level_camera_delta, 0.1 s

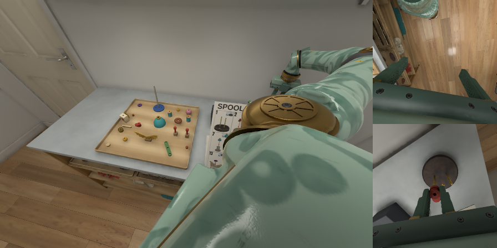R 477 414 548, 0 100 0, 89 0 -45, 21. L -382 221 -133, 0 100 0, -57 0 -82, 110. Base. Head -55 48. Camera 547, 0 74 67, 100 0 0

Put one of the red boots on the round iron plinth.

R500504501500500500494 L500500500 B500500500
